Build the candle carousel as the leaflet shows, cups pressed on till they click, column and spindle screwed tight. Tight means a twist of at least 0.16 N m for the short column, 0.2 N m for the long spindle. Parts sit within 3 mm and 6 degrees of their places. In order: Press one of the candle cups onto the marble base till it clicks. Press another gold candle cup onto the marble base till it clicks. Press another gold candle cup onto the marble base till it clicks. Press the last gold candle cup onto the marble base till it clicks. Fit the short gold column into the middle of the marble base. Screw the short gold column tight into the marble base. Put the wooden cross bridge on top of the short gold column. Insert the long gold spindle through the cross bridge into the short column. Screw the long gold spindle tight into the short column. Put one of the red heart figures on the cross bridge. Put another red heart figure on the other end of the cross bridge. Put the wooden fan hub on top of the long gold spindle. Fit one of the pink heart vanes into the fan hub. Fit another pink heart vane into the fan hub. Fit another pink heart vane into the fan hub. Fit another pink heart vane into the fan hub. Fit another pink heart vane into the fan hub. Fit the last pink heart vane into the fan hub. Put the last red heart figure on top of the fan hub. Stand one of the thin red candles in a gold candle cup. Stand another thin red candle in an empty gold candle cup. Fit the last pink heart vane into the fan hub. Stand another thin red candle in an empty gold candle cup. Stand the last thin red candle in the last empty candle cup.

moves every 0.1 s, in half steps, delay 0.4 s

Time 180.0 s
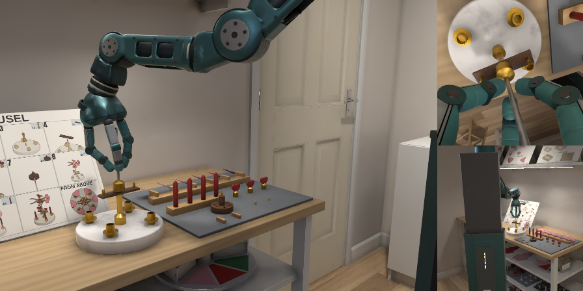C511 R446550453522597498597478491014t500485652i513508653m487508653e511485429

R502498498500394500500
R502500498500394500500
R502500498500394500500
R502498498498394500500
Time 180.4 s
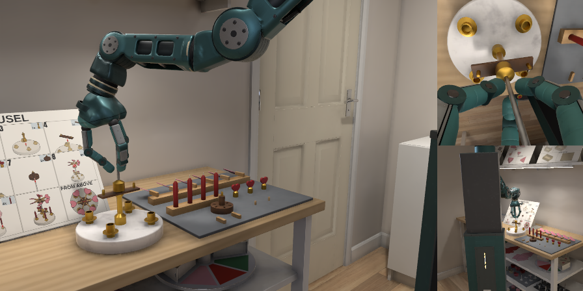C511 R446550453522597506593477527014t500485652i513508653m487508653e511485430

R504500499498392500500
R504500501500394500500
R504500501500394500500
R504498501500394500500
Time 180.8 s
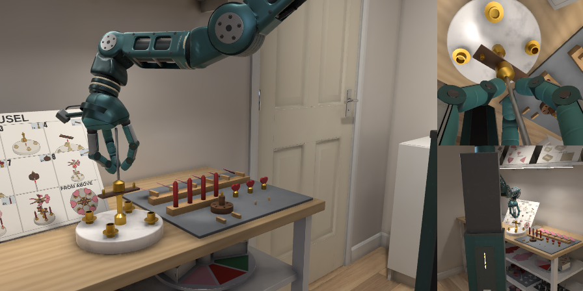C511 R446550452511597520548477584014t500485652i513508653m487508653e509482431

R502498502500394500500
R502500502500394498500
R502500502500394498500
R502500502500394500500
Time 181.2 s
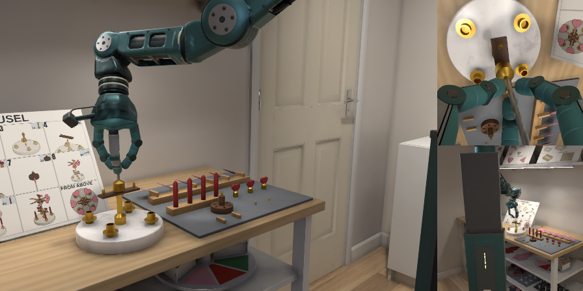C511 R446550453494597522475477594014t500485652i513508653m487508653e506478432

R500500502500394500500
R500498502500394500500
R500498502500394500500
R500500502502394500500
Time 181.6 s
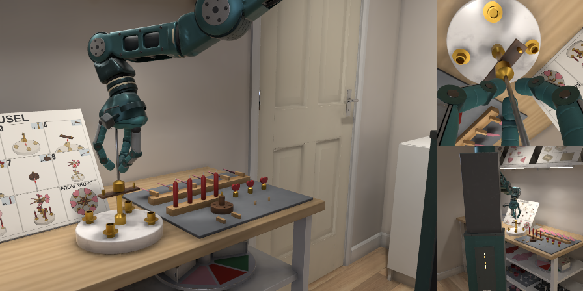C511 R447550453481597512416477550014t500485652i513508653m487508653e503474432

R498502502502392500500
R498500502502394500500
R498500502500394500500
R498500500500394500500
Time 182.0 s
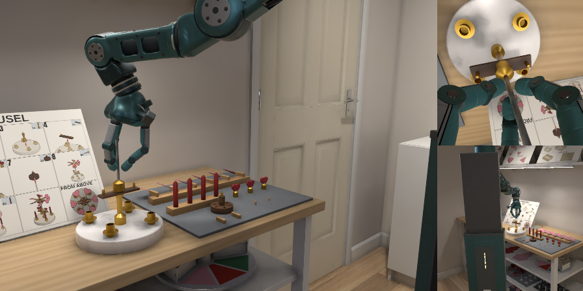C511 R446550453477597496404477487014t500485652i513508653m487508653e503475431

R496500499502394500500
R498500500502404500500
R498500500502424500500
R498500500500450502500
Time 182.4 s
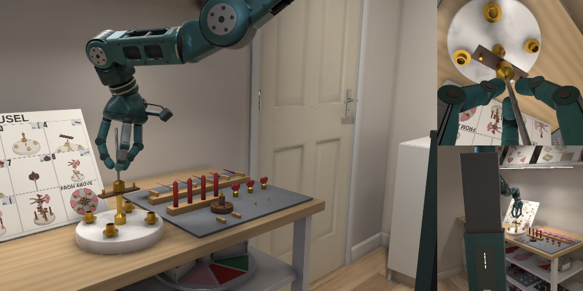C511 R446550454486597482440477423014t500485652i513508653m487508653e506479429

R498500500500476502500
hold
hold
Rt500502500i498499500m502499500
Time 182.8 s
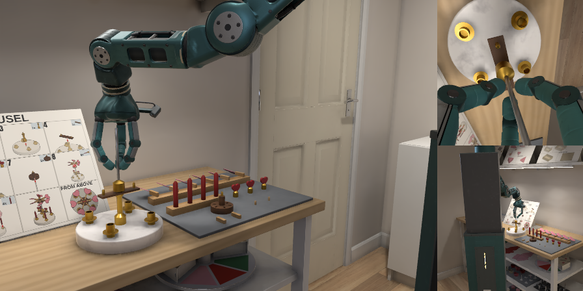C511 R446550454502597478506478403014t500485652i513508653m487508653e508483428

Rt500505500i495497500m505497500
Rt500505500
Rt500505500i495497500m505497500
Rt500505500i499499500m505497500
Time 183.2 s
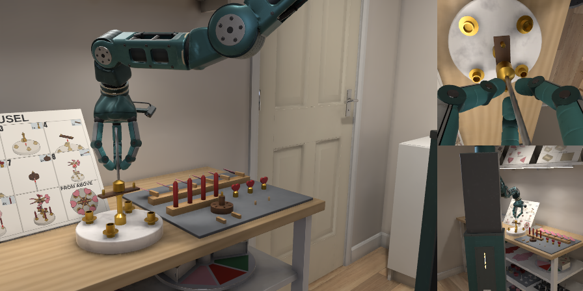C511 R446550454505598478522478405014t500485652i513508653m487508653e509483428

Rt500503500m501499499
Rt500510494i485491490m515492490
Rt500519487i472484479m526485479
R500500500500502500500t500521485i470483476m528484476
